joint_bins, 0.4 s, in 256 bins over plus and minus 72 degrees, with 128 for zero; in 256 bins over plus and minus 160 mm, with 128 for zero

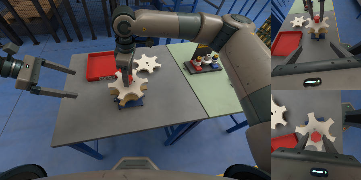R joints 91 13 -84 107 -88 96 -164, 507 36 1025, 1 0 -100, -98 20 -1, 62. L joints 19 53 8 133 -81 91 -20, 452 268 1061, 25 -68 -69, -94 -34 0, 128. Torso joints 724. Base. Head 0 53. Camera 129 2 1441, 60 0 -80, 0 -100 0

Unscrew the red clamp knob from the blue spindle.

128 128 127 128 128 127 205 123 128 128 128 128 128 128 128 255 128 128 128 128 128 128
